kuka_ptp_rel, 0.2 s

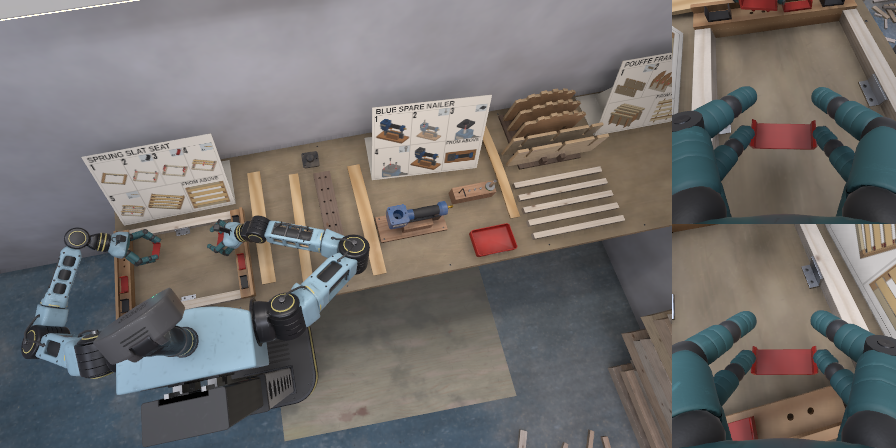R joints 53 55 -77 123 76 -35 74, 406 13 107, 19 76 -62, 97 -24 0, 41, tips 19 -29 131, 19 28 131, -19 34 132, -19 -33 132. L joints 20 59 -24 102 113 -84 11, 407 220 120, -15 -79 -59, -98 19 0, 41, tips 19 29 131, 19 -29 131, -19 -34 132, -19 33 131. Torso joints 704. Base. Camera -45 -309 1400, 31 -7 -95, -19 -98 1

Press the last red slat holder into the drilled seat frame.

R: PTP_REL {A1 -0.20, A2 0.09, A3 1.40, A4 -3.96, A5 12.17, A6 -3.57, A7 -15.55}
R: GRIP(40.5)
L: PTP_REL {A1 -7.78, A2 5.50, A3 5.62, A4 -2.68, A5 4.63, A6 2.26, A7 -4.77}
L: GRIP(40.9)
